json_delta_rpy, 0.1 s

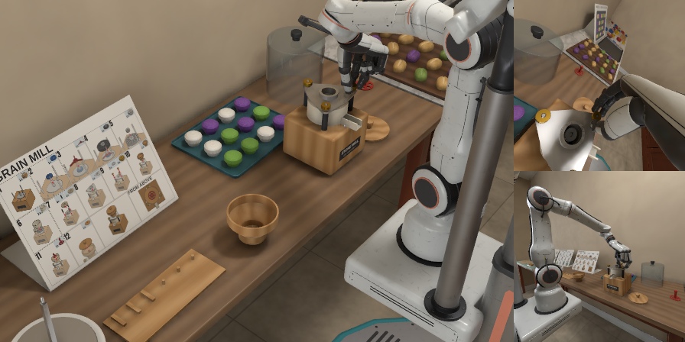R 471 -234 216, 0 1 -100, 3 -100 -1, 16, tips 21 48 176, 34 85 178, 9 85 177, -14 57 91, -30 56 82. Base. Camera -418 1211 1275, 50 -59 -63, -76 -65 1

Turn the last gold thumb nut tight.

{"arm": {"position": {"x": -0.5, "y": -0.1, "z": 0.0}, "rotation": {"roll": -0.1, "pitch": 0.4, "yaw": -11.9}, "grip": 0.00, "ring": {"ring_x": -0.4, "ring_y": 0.4, "ring_z": -2.6}, "little": {"little_x": 0.3, "little_y": 0.1, "little_z": -1.7}}}
